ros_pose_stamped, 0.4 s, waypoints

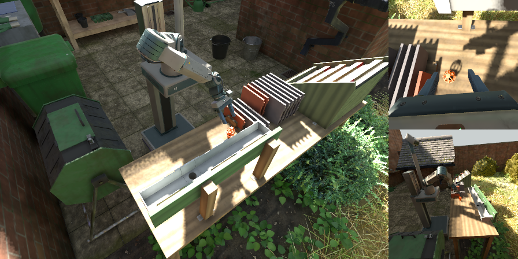R 511 51 165, 58 12 -81, 15 -99 -3, 65. Base. Camera 1015 -572 965, -52 40 -75, 60 80 1
pose: {position: {x: 0.5105, y: 0.0513, z: 0.1654}, orientation: {x: -0.949, y: -0.068, z: -0.306, w: 0.039}}
gripper: {position: 0.0653}
base: {forward: 0.0000, left: 0.0000, turn_left: 0.000}

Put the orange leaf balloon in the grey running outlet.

pose: {position: {x: 0.5019, y: 0.0672, z: 0.1005}, orientation: {x: -0.925, y: -0.234, z: -0.292, w: 0.072}}
